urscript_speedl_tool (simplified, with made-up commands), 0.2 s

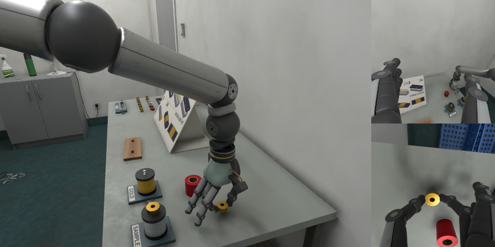R 75 446 493, 0 100 0, -90 0 -43, 24, tips 0 -24 144, 23 85 142, 0 18 146, -23 88 141. L -318 -136 839, 98 15 -12, -12 -2 -99, 126, tips 0 76 145, 23 -74 147, 0 -74 147, -23 -74 147. Base. Camera 476, -2 39 92, 100 5 0

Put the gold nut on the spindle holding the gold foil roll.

right: speedl(in_tool([-0.034, 0.016, -0.146, -0.01, -0.01, -0.65]), a=5)
right: rq_move(235)
right: set_thumb([0.000, 0.000, 0.000])
right: set_index([0.000, -0.008, 0.006])
right: set_middle([0.000, 0.000, 0.000])
right: set_ring([0.000, 0.003, -0.002])
left: speedl(in_tool([0.000, 0.000, 0.000, 0.00, 0.00, 0.00]), a=5)
left: rq_move(0)
left: set_thumb([0.000, 0.000, 0.000])
left: set_index([0.000, 0.000, 0.000])
left: set_middle([0.000, 0.000, 0.000])
left: set_ring([0.000, 0.000, 0.000])
set_base([0.000, 0.000, 0.00])
